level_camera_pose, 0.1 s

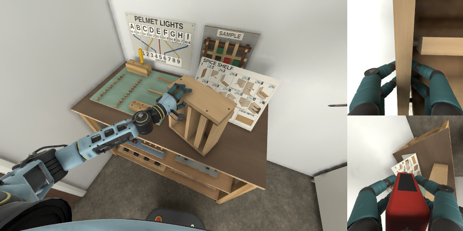R 438 190 179, 8 78 62, -72 48 -50, 33, tips 20 -23 130, 19 26 130, -19 23 130, -19 -25 131. L 51 400 439, 72 -3 70, 3 100 2, 10, tips 18 13 129, 19 -14 130, -19 -14 130, -19 12 130. Base. Head 8 52. Camera 698, 0 79 61, 100 0 0
R610548295508578562428548450033t500500500i500500500m500500500r500500500 L513600360572497570503600502010t500500500i500500500m500500500r500500500 B500500500 E500500

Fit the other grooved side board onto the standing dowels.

R609547294508578562428548450019t499536481i499446454m498449459r499554454 L513603359571497570503600501000t500465476i500549450m500549449r500452453
